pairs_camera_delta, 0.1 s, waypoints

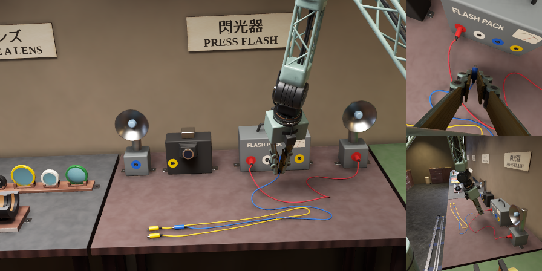R 262 108 1832, -1 70 71, 98 -14 15, 14. Camera 962, -4 -91 -42

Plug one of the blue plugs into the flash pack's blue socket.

position x=+17 y=-3 z=+18 rotation rx=+2.4 ry=+4.5 rz=+2.6 grip=-6
